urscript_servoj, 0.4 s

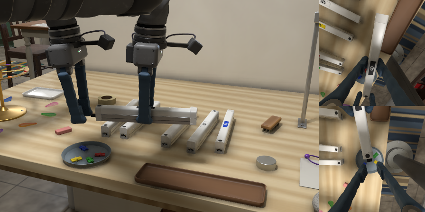R joints 89 -15 -98 91 -128 105 -79, 353 195 115, 10 -5 -99, -48 -88 0, 26. L joints 82 34 -87 105 123 -114 80, 482 127 120, -6 3 -100, -47 -88 0, 20. Camera 261 -555 410, 32 88 -35, 94 -35 0
servoj([1.5605, -0.2574, -1.7085, 1.5816, -2.2395, 1.8312, -1.3744]) # right
rq_move(201) # right
servoj([1.4320, 0.5998, -1.5244, 1.8341, 2.1492, -1.9831, 1.3956]) # left
rq_move(214) # left

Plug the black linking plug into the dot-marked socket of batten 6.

servoj([1.5643, -0.1885, -1.6907, 1.7753, -2.2576, 1.8626, -1.2757]) # right
servoj([1.3721, 0.4261, -1.5141, 1.6368, 2.0717, -1.9694, 1.2682]) # left
rq_move(255) # left
